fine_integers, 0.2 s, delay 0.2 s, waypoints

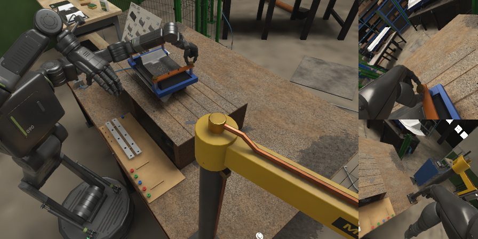R 432 71 638, -1 0 -100, 100 0 -1, 96, tips 15 -12 123, 21 106 124, 4 106 125, -13 107 122, -28 104 102. L 546 633 397, -1 0 -100, -58 -81 0, 10, tips 13 -29 125, 17 -65 125, 7 -44 74, -10 -41 65, -21 -40 59. Base. Camera 885 -399 1090, -27 63 -73, 94 33 -5
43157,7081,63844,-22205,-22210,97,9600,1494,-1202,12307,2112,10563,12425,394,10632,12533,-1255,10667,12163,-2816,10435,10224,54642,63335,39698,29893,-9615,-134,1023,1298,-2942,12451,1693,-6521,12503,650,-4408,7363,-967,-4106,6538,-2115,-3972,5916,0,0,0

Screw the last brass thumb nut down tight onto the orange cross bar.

43170,7099,63842,-22204,-22213,34,9600,1492,-1200,12307,2112,10562,12425,393,10631,12533,-1256,10666,12164,-2816,10434,10224,54612,63356,39674,29929,-9639,63,0,1113,-3136,12355,1829,-6378,12413,645,-4413,7324,-971,-4107,6503,-2072,-3976,5870,3,21,-1
